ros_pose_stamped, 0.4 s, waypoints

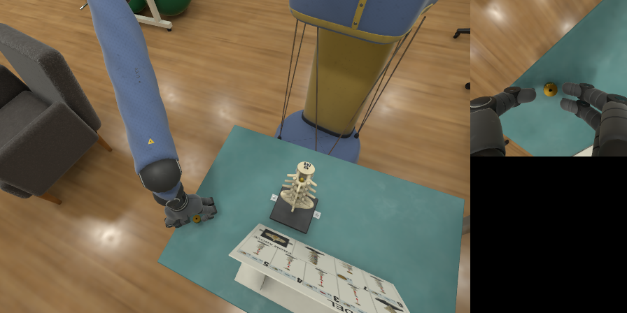R 870 -114 27, -1 0 -100, -82 58 0, 41, tips 0 -32 159, 15 31 161, -15 31 161. Base. Camera 927 216 871, -34 -36 -87, -57 81 -11
pose: {position: {x: 0.8701, y: -0.1143, z: 0.0272}, orientation: {x: 0.460, y: -0.888, z: -0.001, w: 0.003}}
gripper: {position: 0.0413}
thumb: {thumb_x: 0.0000, thumb_y: -0.0325, thumb_z: 0.1588}
index: {index_x: 0.0152, index_y: 0.0312, index_z: 0.1605}
middle: {middle_x: -0.0152, middle_y: 0.0314, middle_z: 0.1606}
base: {forward: 0.0000, left: 0.0000, turn_left: 0.000}

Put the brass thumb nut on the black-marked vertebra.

pose: {position: {x: 0.8704, y: -0.1133, z: 0.0007}, orientation: {x: 0.460, y: -0.888, z: 0.000, w: 0.001}}
gripper: {position: 0.0353}
thumb: {thumb_x: 0.0000, thumb_y: -0.0298, thumb_z: 0.1584}
index: {index_x: 0.0152, index_y: 0.0284, index_z: 0.1592}
middle: {middle_x: -0.0152, middle_y: 0.0286, middle_z: 0.1594}
